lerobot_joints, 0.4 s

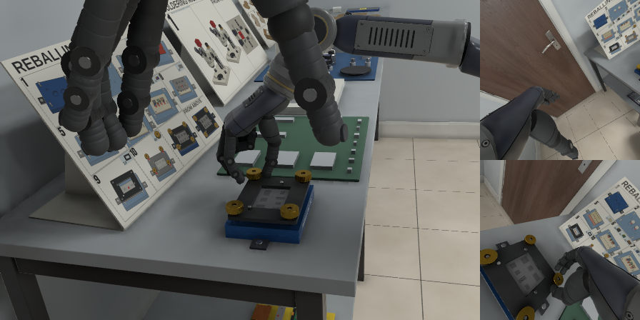R joints -1 6 1 91 14 -63 -25, 485 -154 49, 0 -1 -100, 92 38 -1, 28, tips 15 26 124, 23 69 125, 6 69 125, -10 40 66, -22 39 60. L joints -36 76 81 135 -47 -107 -85, 362 290 303, 0 0 -100, -100 0 0, 96, tips 15 12 123, 21 -106 124, 4 -106 125, -13 -107 122, -28 -104 102. Torso joints 640. Base. Camera 272 521 390, 30 -86 -41, -95 -29 -9
{"right_j1.pos": -0.7, "right_j2.pos": 5.7, "right_j3.pos": 0.5, "right_j4.pos": 91.5, "right_j5.pos": 14.0, "right_j6.pos": -63.3, "right_j7.pos": -24.9, "right_grip.pos": 29, "right_thumb_x.pos": 14.8, "right_thumb_y.pos": 26.2, "right_thumb_z.pos": 123.9, "right_index_x.pos": 23.4, "right_index_y.pos": 69.3, "right_index_z.pos": 125.4, "right_middle_x.pos": 6.2, "right_middle_y.pos": 68.8, "right_middle_z.pos": 125.0, "right_ring_x.pos": -9.9, "right_ring_y.pos": 40.4, "right_ring_z.pos": 66.0, "right_little_x.pos": -21.6, "right_little_y.pos": 39.2, "right_little_z.pos": 59.6, "left_j1.pos": -36.4, "left_j2.pos": 75.6, "left_j3.pos": 80.6, "left_j4.pos": 135.1, "left_j5.pos": -47.5, "left_j6.pos": -107.4, "left_j7.pos": -85.2, "left_grip.pos": 100, "left_thumb_x.pos": 15.0, "left_thumb_y.pos": 12.0, "left_thumb_z.pos": 123.1, "left_index_x.pos": 21.1, "left_index_y.pos": -105.7, "left_index_z.pos": 124.2, "left_middle_x.pos": 4.0, "left_middle_y.pos": -106.2, "left_middle_z.pos": 125.3, "left_ring_x.pos": -12.5, "left_ring_y.pos": -106.9, "left_ring_z.pos": 121.5, "left_little_x.pos": -28.1, "left_little_y.pos": -104.4, "left_little_z.pos": 102.2, "t1.pos": 640.0, "forward.pos": 0.0, "left.pos": 0.0, "turn_left.pos": 0.0}

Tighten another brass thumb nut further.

{"right_j1.pos": 2.8, "right_j2.pos": 9.2, "right_j3.pos": 1.9, "right_j4.pos": 87.7, "right_j5.pos": 25.5, "right_j6.pos": -69.6, "right_j7.pos": -45.9, "right_grip.pos": 31, "right_thumb_x.pos": 15.0, "right_thumb_y.pos": 24.2, "right_thumb_z.pos": 125.1, "right_index_x.pos": 24.2, "right_index_y.pos": 70.1, "right_index_z.pos": 125.1, "right_middle_x.pos": 6.2, "right_middle_y.pos": 69.0, "right_middle_z.pos": 125.0, "right_ring_x.pos": -9.9, "right_ring_y.pos": 40.5, "right_ring_z.pos": 65.6, "right_little_x.pos": -21.1, "right_little_y.pos": 39.2, "right_little_z.pos": 58.9, "left_j1.pos": -36.4, "left_j2.pos": 75.6, "left_j3.pos": 80.5, "left_j4.pos": 135.2, "left_j5.pos": -47.5, "left_j6.pos": -107.5, "left_j7.pos": -85.3, "left_grip.pos": 100, "left_thumb_x.pos": 15.0, "left_thumb_y.pos": 12.0, "left_thumb_z.pos": 123.1, "left_index_x.pos": 21.1, "left_index_y.pos": -105.7, "left_index_z.pos": 124.2, "left_middle_x.pos": 4.0, "left_middle_y.pos": -106.2, "left_middle_z.pos": 125.3, "left_ring_x.pos": -12.5, "left_ring_y.pos": -106.9, "left_ring_z.pos": 121.5, "left_little_x.pos": -28.1, "left_little_y.pos": -104.4, "left_little_z.pos": 102.2, "t1.pos": 639.9, "forward.pos": 0.0, "left.pos": 0.1, "turn_left.pos": 0.0}
